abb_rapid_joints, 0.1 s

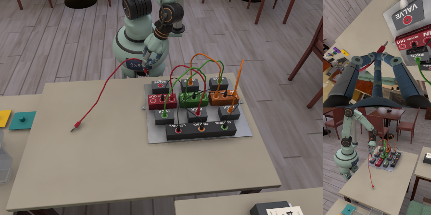R joints -31 2 133 -34 54 20, 289 62 200, 7 -42 -91, 82 54 -19, 0, tips 0 -7 148, 3 3 147, -9 7 149. Torso joints 283. Base. Camera 1124 151 884, -65 -1 -76, -3 100 1
MoveAbsJ [-31.0,2.3,132.7,-34.0,54.0,19.8], vmax, fine, tool0;
g_MoveTo 0.0;
Set_thumb [0.0,-7.2,147.9];
Set_index [3.5,3.2,146.6];
Set_middle [-8.5,7.1,148.7];
Set_torso [283.2];
Set_base [0.0,0.0,0.0];

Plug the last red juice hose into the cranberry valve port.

MoveAbsJ [-42.8,10.6,129.9,-36.6,61.4,32.3], vmax, fine, tool0;
Set_thumb [0.0,1.1,143.7];
Set_index [-3.2,-1.8,142.3];
Set_middle [1.8,-1.4,142.6];
